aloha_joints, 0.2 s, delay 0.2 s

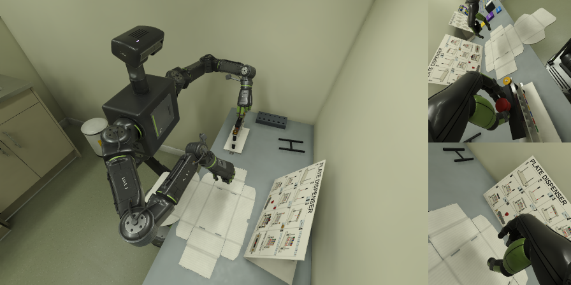R joints 77 48 -79 132 51 -80 64, 414 -104 172, 0 0 -100, 94 33 0, 28, tips 15 17 124, 15 76 125, 6 43 74, -10 40 66, -21 39 59. L joints 61 80 -53 108 117 -78 -56, 383 317 208, 2 2 -100, -15 99 1, 23, tips 15 -26 125, 24 -64 125, 6 -64 125, -10 -43 56, -22 -42 51. Torso joints 424. Base. Camera 524 -580 897, -22 66 -72, 95 32 1
[1.068, 1.393, -0.927, 1.885, 2.042, -1.354, -0.981, 0.23, 0.015, -0.026, 0.125, 0.024, -0.064, 0.125, 0.006, -0.064, 0.125, -0.010, -0.043, 0.056, -0.022, -0.042, 0.051, 1.343, 0.832, -1.373, 2.299, 0.898, -1.398, 1.120, 0.29, 0.015, 0.017, 0.124, 0.015, 0.076, 0.125, 0.006, 0.043, 0.074, -0.010, 0.040, 0.066, -0.021, 0.039, 0.059, 0.424, 0.000, 0.000, 0.000]

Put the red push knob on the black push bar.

[1.045, 1.403, -0.936, 1.900, 2.028, -1.319, -0.994, 0.08, 0.016, -0.042, 0.120, 0.023, -0.057, 0.124, 0.006, -0.057, 0.123, -0.010, -0.043, 0.056, -0.021, -0.042, 0.051, 1.343, 0.832, -1.373, 2.298, 0.898, -1.398, 1.120, 0.29, 0.015, 0.016, 0.124, 0.015, 0.077, 0.125, 0.006, 0.043, 0.074, -0.010, 0.040, 0.066, -0.021, 0.039, 0.059, 0.424, 0.000, 0.000, 0.000]
